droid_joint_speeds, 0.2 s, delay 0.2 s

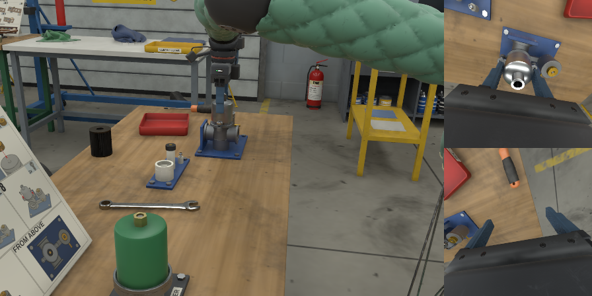R joints 99 56 -95 96 -85 91 -140, 822 -379 162, 0 0 -100, 0 -100 0, 110. L joints 106 24 -107 101 103 -77 82, 743 -37 134, 0 0 -100, 14 -99 0, 59. Torso joints 565. Camera 399 1098 467, 27 -89 -36, -95 -30 2

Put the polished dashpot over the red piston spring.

[0.00, 0.00, 0.00, 0.00, 0.00, 0.00, 0.00, 0.00, 0.00, -0.01, 0.00, -0.02, 0.00, 0.00, -0.01, 0.56, 0.000]
